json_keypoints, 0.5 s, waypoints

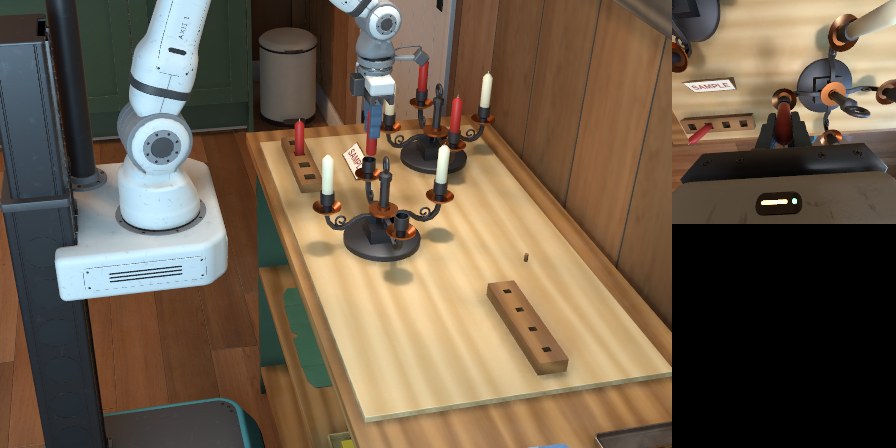R 477 63 202, 0 0 -100, 1 -100 0, 20. Base. Camera -6 -1535 998, 22 83 -52, 97 -24 3
{"arm": {"points": [477.5, 62.1, 321.6, 477.2, 82.7, 201.7, 477.5, 42.5, 201.5]}, "base": [0.0, 0.0, 0.000]}

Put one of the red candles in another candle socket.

{"arm": {"points": [475.6, 64.6, 316.4, 475.5, 81.2, 196.2, 475.7, 45.0, 196.6]}}
